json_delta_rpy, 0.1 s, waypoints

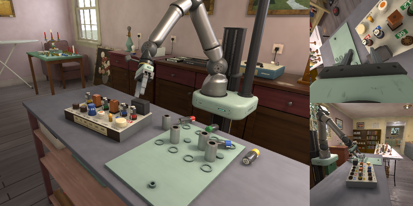R 562 -82 163, 55 30 -78, -26 -82 -51, 54. Base. Camera 1120 555 460, -67 -65 -37, -70 71 2

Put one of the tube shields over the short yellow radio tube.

{"arm": {"position": {"x": -8.6, "y": 12.9, "z": -4.4}, "rotation": {"roll": -9.3, "pitch": 1.0, "yaw": 15.5}}, "base": {"forward": 0.1, "left": 0.5, "turn_left": 0.0}}
